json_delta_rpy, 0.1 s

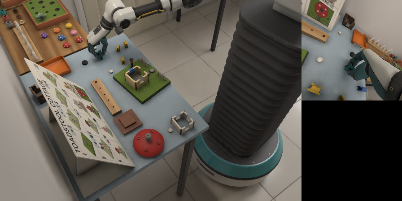R 523 -545 830, 0 0 -100, 93 -35 0, 8, tips 15 35 124, 23 59 125, 6 57 126, -10 40 59, -21 40 54. Base. Camera 934 298 1684, -38 -46 -80, -75 66 -2

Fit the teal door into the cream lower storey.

{"arm": {"position": {"x": -0.5, "y": 3.1, "z": 5.0}, "rotation": {"roll": 0.3, "pitch": 0.1, "yaw": 0.5}, "grip": 0.00, "little": {"little_x": -0.4, "little_y": 1.1, "little_z": -1.4}}}
